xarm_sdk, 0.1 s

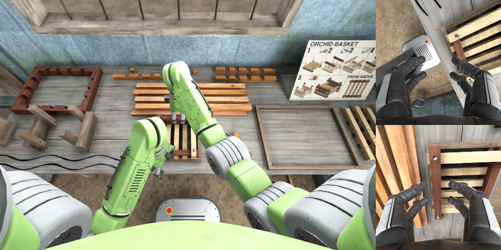R 512 40 916, 0 1 -100, -100 1 0, 41, tips 18 -29 146, 18 28 147, -18 28 147, -18 -28 147. L 289 99 940, 0 0 -100, 90 -44 0, 51, tips 19 34 147, 18 -34 146, -18 -34 146, -18 34 147. Base. Head 0 62. Camera 97 2 1601, 47 0 -88, 0 -100 0
right.set_servo_cartesian([512.2, 40.5, 916.2, 179.8, 0.6, -90.4])
right.set_gripper_position(278)
right.move_thumb(18.5, -29.1, 146.4)
right.move_index(18.4, 28.1, 146.8)
right.move_middle(-18.4, 27.8, 146.8)
right.move_ring(-18.4, -27.9, 146.7)
left.set_servo_cartesian([288.7, 99.5, 940.0, -179.9, 0.0, 63.7])
left.set_gripper_position(346)
left.move_thumb(18.7, 33.7, 146.6)
left.move_index(18.4, -33.7, 146.4)
left.move_middle(-18.4, -33.5, 146.2)
left.move_ring(-18.4, 33.7, 146.7)
base.move(0.0, 0.0, 0.0)
head.move(-0.1, 62.0)

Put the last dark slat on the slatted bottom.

right.set_servo_cartesian([495.3, -12.6, 931.1, 179.4, 0.3, -90.2])
right.set_gripper_position(306)
right.move_thumb(18.5, -30.2, 146.3)
right.move_index(18.4, 31.2, 146.7)
right.move_middle(-18.4, 30.9, 146.8)
right.move_ring(-18.4, -31.0, 146.6)
left.set_servo_cartesian([288.5, 99.4, 940.1, -179.9, 0.0, 63.7])
left.set_gripper_position(349)
left.move_thumb(18.7, 33.9, 146.6)
left.move_index(18.4, -34.3, 146.1)
left.move_middle(-18.4, -33.5, 145.8)
left.move_ring(-18.4, 34.0, 146.8)
base.move(-0.1, 0.1, 0.0)
head.move(-0.1, 61.9)
